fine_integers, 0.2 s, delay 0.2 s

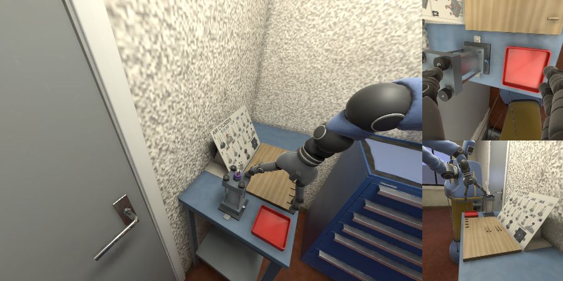R 531 -125 178, 13 32 -94, -34 -88 -35, 152, tips 0 -92 177, 15 91 178, -15 91 178. Base. Camera 142 11 619, 82 17 -55, 20 -98 0
53135,-12478,17850,-27479,5089,-998,15230,0,-9169,17655,1517,9091,17791,-1517,9061,17798,0,0,0

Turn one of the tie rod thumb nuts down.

54429,-11592,17274,-27467,5093,-1006,15230,0,-9146,17715,1517,9097,17757,-1517,9077,17761,-3,8,-1
